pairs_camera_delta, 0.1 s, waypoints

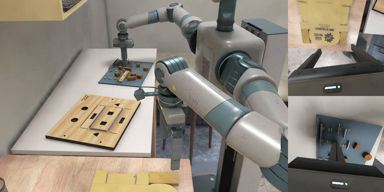R -130 -223 1848, 3 87 50, 97 9 -21, 1. L 76 161 825, 3 86 50, -16 -49 86, 128. Base. Camera 761, -3 -87 -50

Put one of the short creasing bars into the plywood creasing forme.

R: position x=+0 y=-1 z=+0 rotation rx=+0.1 ry=+0.0 rz=+0.3 grip=-1 | L: position x=+0 y=+1 z=-1 rotation rx=-0.1 ry=+0.0 rz=-0.1 | base forward=-1 left=+0 turn_left=+0.0
